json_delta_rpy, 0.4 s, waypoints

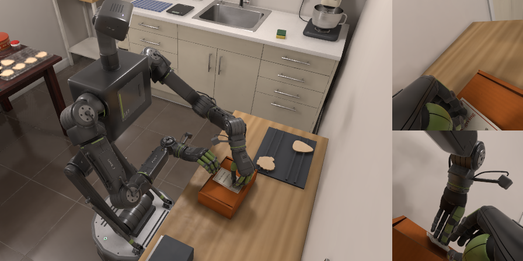R 468 -5 93, 84 -13 -53, 53 -7 85, 13, tips 15 33 124, 22 61 126, 4 61 125, -13 61 121, -27 64 110. L 565 -29 81, -10 -18 -98, -85 52 -1, 0, tips 15 -41 123, 22 -51 125, 4 -47 122, -12 -46 119, -27 -52 110. Base. Camera 724 -776 1012, -30 68 -66, 90 43 3

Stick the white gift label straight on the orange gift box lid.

{"right": {"position": {"x": -16.2, "y": -38.4, "z": 9.2}, "rotation": {"roll": -0.1, "pitch": 3.6, "yaw": 7.2}, "index": {"index_x": 0.0, "index_y": -0.5, "index_z": -0.2}, "middle": {"middle_x": 0.0, "middle_y": -0.2, "middle_z": 0.1}, "ring": {"ring_x": 0.0, "ring_y": 0.1, "ring_z": 0.0}}, "left": {"position": {"x": -1.1, "y": 1.3, "z": -6.4}, "rotation": {"roll": -0.1, "pitch": 0.6, "yaw": 0.0}, "thumb": {"thumb_x": -0.2, "thumb_y": -1.8, "thumb_z": -0.7}, "index": {"index_x": -1.0, "index_y": 1.8, "index_z": -0.6}, "middle": {"middle_x": -0.6, "middle_y": -3.7, "middle_z": 2.3}, "ring": {"ring_x": -0.9, "ring_y": -4.3, "ring_z": 2.2}, "little": {"little_x": 0.1, "little_y": 0.0, "little_z": 0.0}}, "base": {"forward": 0.0, "left": -0.2, "turn_left": 0.0}}
